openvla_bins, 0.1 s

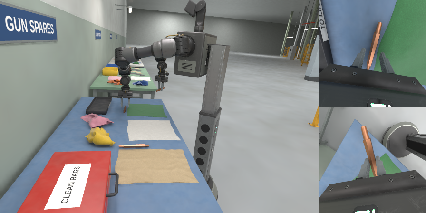R 6 -159 1799, -8 95 32, 89 21 -41, 18. L -278 -7 1580, -7 94 32, 99 4 10, 42. Base. Camera 1351, 7 -95 -32

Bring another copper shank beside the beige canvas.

128 128 128 128 128 128 0 128 131 129 128 128 128 97 128 128 128
